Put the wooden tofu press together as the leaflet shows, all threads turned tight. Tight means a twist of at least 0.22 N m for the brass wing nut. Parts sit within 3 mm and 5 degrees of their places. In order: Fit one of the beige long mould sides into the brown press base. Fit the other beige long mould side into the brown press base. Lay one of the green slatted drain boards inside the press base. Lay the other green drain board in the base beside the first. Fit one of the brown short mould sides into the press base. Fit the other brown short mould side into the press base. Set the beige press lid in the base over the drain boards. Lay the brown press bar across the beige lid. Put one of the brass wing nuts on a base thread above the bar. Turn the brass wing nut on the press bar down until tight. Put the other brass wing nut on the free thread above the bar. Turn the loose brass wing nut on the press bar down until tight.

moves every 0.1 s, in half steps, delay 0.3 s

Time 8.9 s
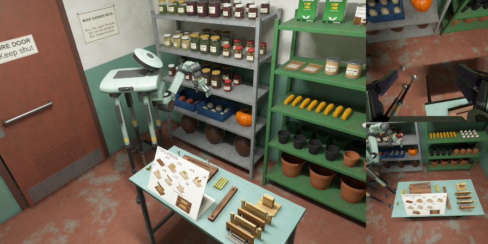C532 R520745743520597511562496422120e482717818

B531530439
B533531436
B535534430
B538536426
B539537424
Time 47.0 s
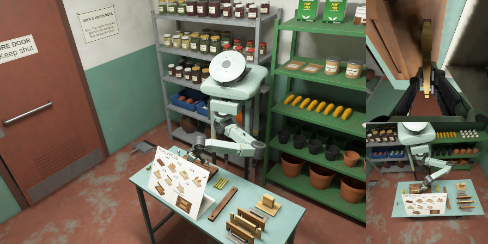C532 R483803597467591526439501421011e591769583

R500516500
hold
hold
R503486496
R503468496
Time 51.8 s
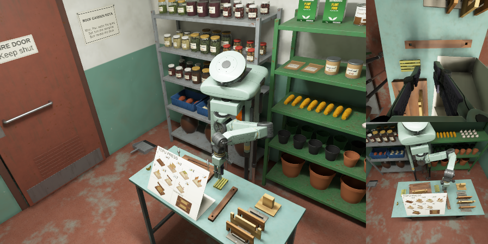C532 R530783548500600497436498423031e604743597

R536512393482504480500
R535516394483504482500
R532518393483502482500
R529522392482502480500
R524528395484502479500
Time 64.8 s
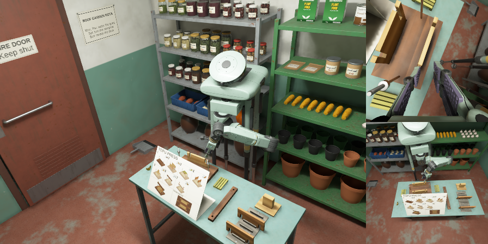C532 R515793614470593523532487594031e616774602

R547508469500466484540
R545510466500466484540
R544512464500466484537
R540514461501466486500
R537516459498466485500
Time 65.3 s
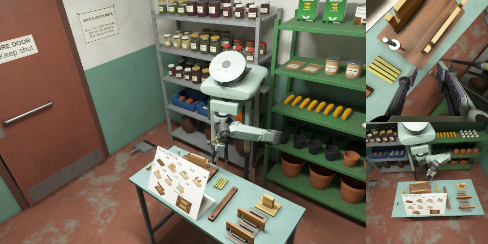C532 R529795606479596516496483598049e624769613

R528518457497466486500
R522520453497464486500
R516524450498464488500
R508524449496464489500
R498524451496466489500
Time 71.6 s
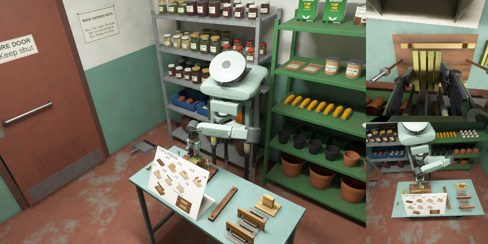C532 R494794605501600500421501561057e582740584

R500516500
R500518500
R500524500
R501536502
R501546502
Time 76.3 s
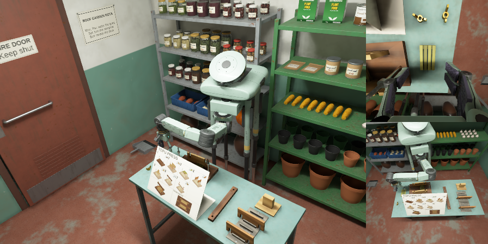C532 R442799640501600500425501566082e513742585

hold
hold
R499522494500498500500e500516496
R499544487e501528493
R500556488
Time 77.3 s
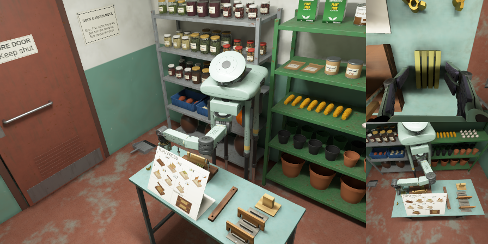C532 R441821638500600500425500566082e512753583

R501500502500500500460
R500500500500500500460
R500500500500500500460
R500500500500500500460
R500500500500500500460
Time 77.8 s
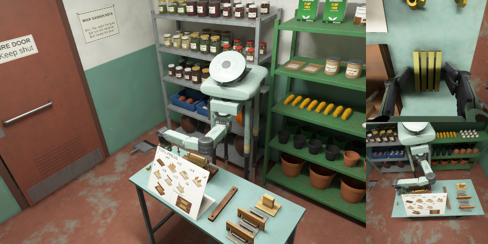C532 R441822639500600500425500566078e512753583

R500500500500500500460
R500500500500500500490
R500500500500500500490
R500500500500500500490
hold
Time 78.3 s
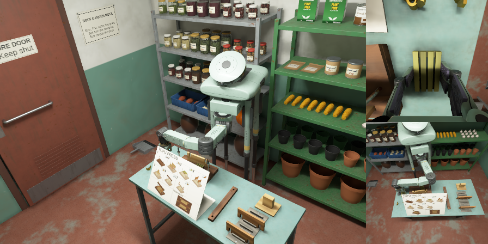C532 R441822639500600500425500566057e512753583

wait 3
R500468500
R502432499500498500500
R505402497
R509394495
R515388489500498500500
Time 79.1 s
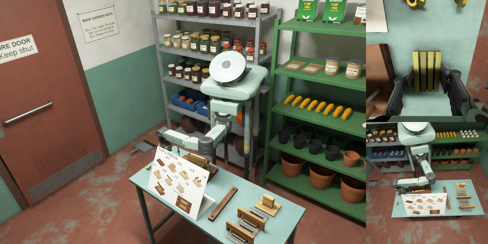C532 R441820639500600500425500566057e512752583

R523390485499496498500e530456504
R534394479499496498500
R543402471
R558414461502498499500
R573434455502496499500
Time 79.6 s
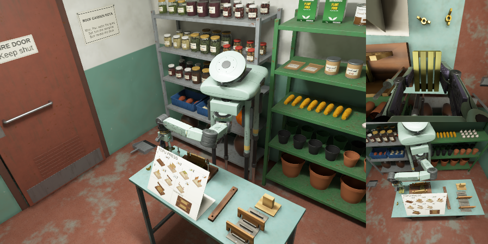C532 R445792636499600500424500565057e518739584

R584460446
R591484442499498498500e598518479
R594516443499498498500e600536478
R587542447499496498500e598550479
R571570458e586550486
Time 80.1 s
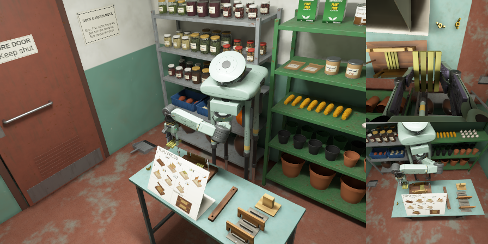C532 R459773628499600500422499563057e537733582

R547586474501498497500e573522500
R518582495501498497500e536504503
R494564510
R488536511
hold
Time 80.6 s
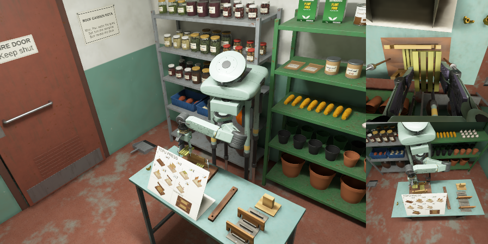C532 R480782615499600500421500561057e561743578

R500500500
hold
R500502500
R500510500
R500518500
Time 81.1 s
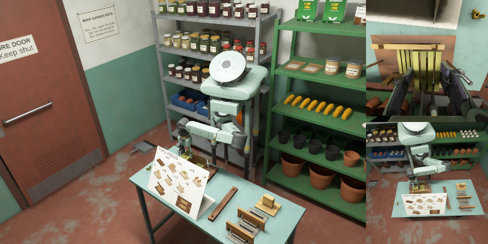C532 R479793616500600500420500561057e560744577

R500520500499500503500
R501518502
R500516500
R500518500
R500528500
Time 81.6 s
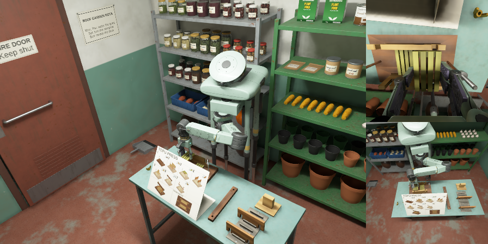C532 R479797616500600500420500561057e561745577

R500536500
R498538501
R500538500
R500538500
R500538500
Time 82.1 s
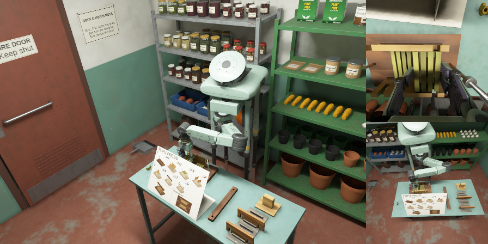C532 R479802616499600500420500561057e561748576

R500538500
R500534500
R500520500
hold
hold
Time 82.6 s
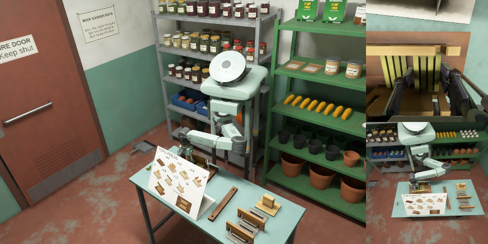C532 R479813616499600500420500560057e560752575

R500502500500500500510
R500502500500500500506
hold
hold
R501494502496500493500
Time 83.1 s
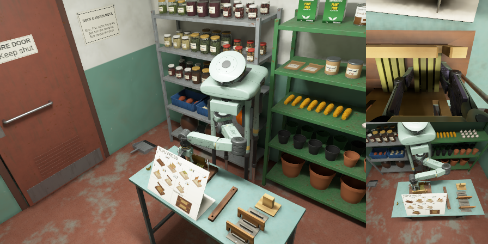C532 R479816616499600500420500560059e560753575

R501486506487500480500
R503482505484500479500
R508488498490500487500
R516498491e509502500
R518500488
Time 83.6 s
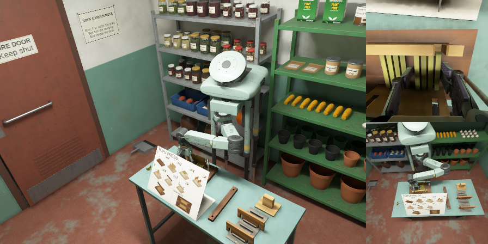C532 R479814617508600494421510560063e555749575

R515500489
R510500492
R506500494
hold
hold
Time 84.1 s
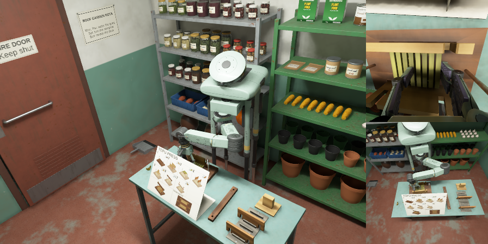C532 R483813614511599491421514560063e555747576

hold
R500470500500500500507
R500440500
R500422500
R502424499500498500500
R505418493498496501500
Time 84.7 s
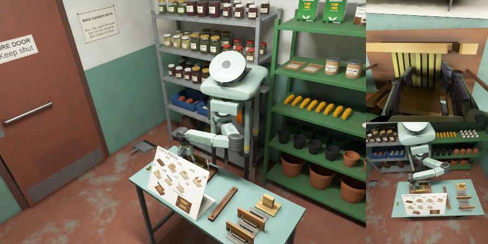C532 R483811614511599492421514560065e556746576

R512412484498490501466e519470514
R528420459497480499500
R544436432495470498500
R559456412493466499500
R565472407493466499500
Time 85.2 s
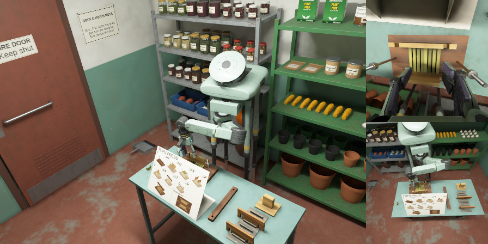C532 R485789612510599491419514557069e560737580

R565486404493464499500
R566494401491464500500
R566502401491466500500e562516520
R564506402491466500500e554518518
R564508402491466500500
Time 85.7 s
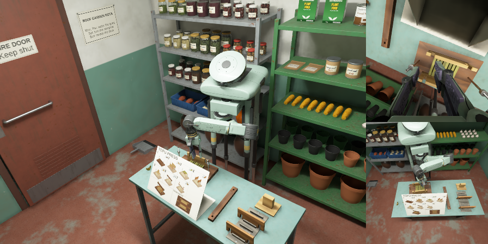C532 R499779591513599489406516530036e579735586

R564510402489466501500
R564514402489466501500
R564516402489466501500
R564518405490468503500
R563518403490468503500
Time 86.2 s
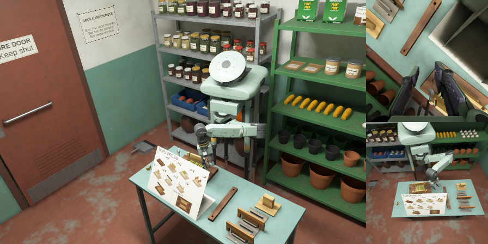C532 R516780565515598487401515499036e593739591

R566520401489466501500
R563522400489464501500e504520495
R564524402489466501500
R564526402488466502500
R563526403488466502500
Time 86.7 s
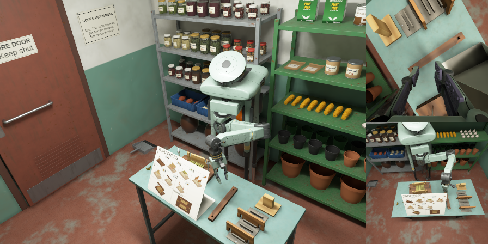C532 R533784540517597485406512468036e599742594

R561526404489468504500
R559528405489468504500
R562528406488468502500
R549526420489478501500
R538520437493488499500
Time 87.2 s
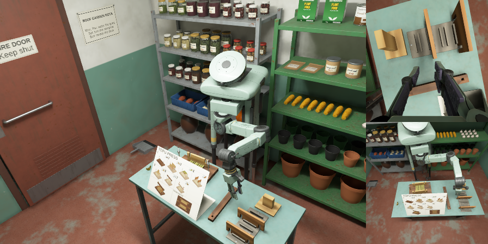C532 R550790515520597483420505440036e598747591

R521512463
R505506484497498499500
hold
hold
R500500500
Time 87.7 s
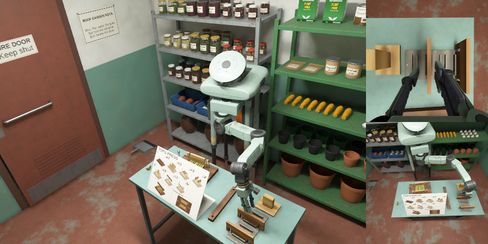C532 R563796496522596481433501426036e592751586

hold
R499510498
R496530497
R496546497
R499550498
R500548500
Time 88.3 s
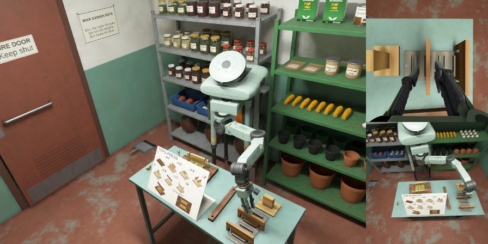C532 R562796496522596480433500426036e592751586

R500546500
R497534499
R498516501
R500502500
hold
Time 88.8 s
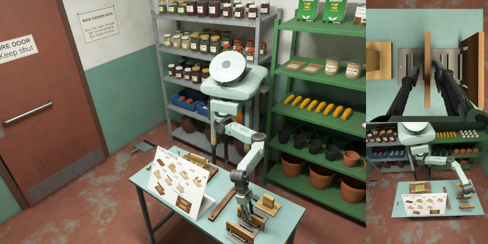C532 R562809495522596480433500426036e593757586

R500500500500500500464
hold
R500500500
hold
hold
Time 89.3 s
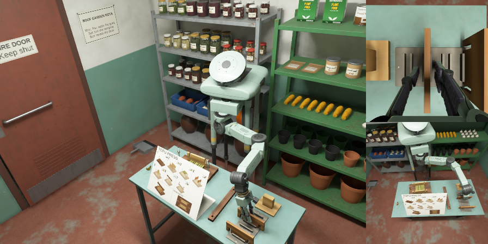C532 R562811495522596480433500426035e594758586

hold
hold
hold
hold
hold
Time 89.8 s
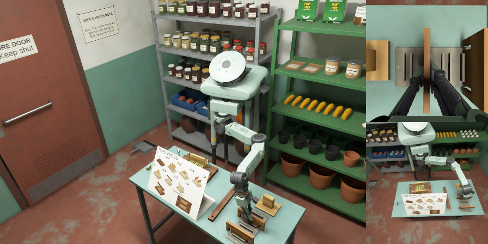C532 R562811495522596480433500426012e594758585

hold
hold
R497472506
R489446518500502500500
R472434543501512502500
R454442569504522503500
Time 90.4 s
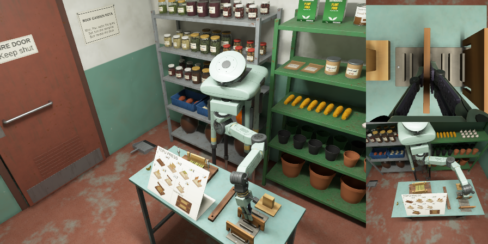C532 R562811495522596480433500426011e594758585

R445448581505528502500
R441450588508530502500e524480523
R441452590508530502500
R439454591506532503500
R439456591505532502500
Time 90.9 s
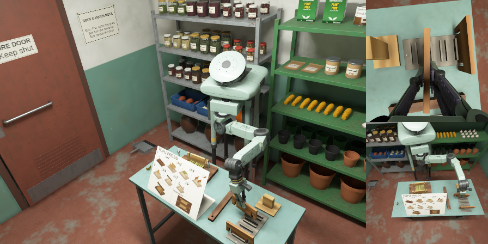C532 R553797508518596478423500436011e599750591

R440460589505530502500
R439460591504530503500
R439462591504530503500
R437462592504532503500
R438464590504532503500e492490498
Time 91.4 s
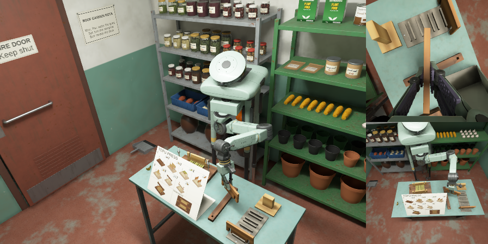C532 R538785532511597478409501459011e603745596

R435466593503532501500e487490493
R436468595501532502500
R436470595501532502500
R435472593501530502500
R434474594501532502500
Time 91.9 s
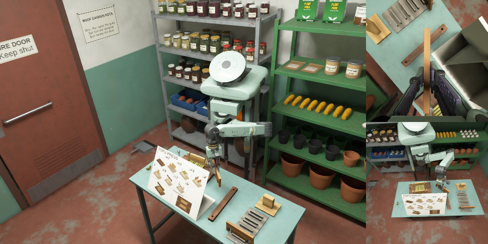C532 R522775556503597478401500486011e602741597

R435478596501532502500
R436482598499532503500
R433486597499532503500e444478478
R433492597499532503500e439478477
R434498594498530501500e434474480
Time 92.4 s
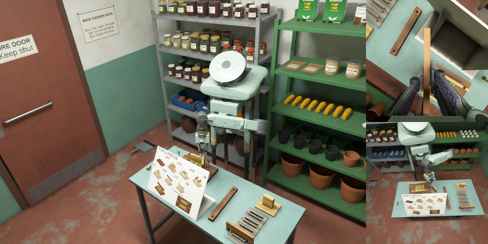C532 R507769578497597477401499512011e594734594

R435510596497530502500
R436522595497532502500e415494472
R442546585497532502500e411520460
R451564568497528502500e422524468
R467574548498520501500e443530472
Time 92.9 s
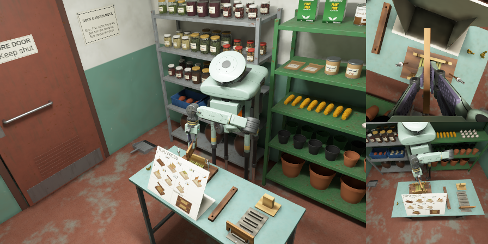C532 R489767605489596476409499541011e578727589

R482570526499512503500e459550468
R494544510501506502500e476546474
R499516503
hold
hold
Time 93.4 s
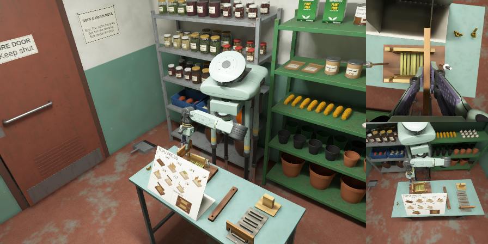C532 R478782621483595476419500559011e560734581

R498510497
R496518497
R497520499
R500516500
R500516500
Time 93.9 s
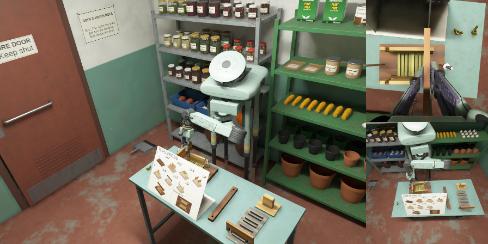C532 R478785621482596476420500560011e559737580

R500518500
R500526500
R500534500
R500540500
R500540500
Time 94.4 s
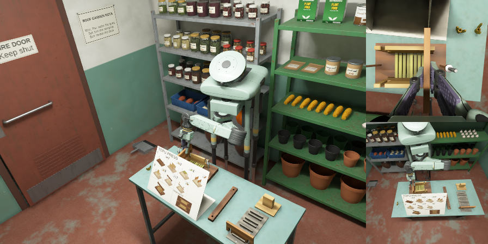C532 R477790621482596476420500560011e558738579

R500538500
R500536500
R500536500
R501534502
R501520502
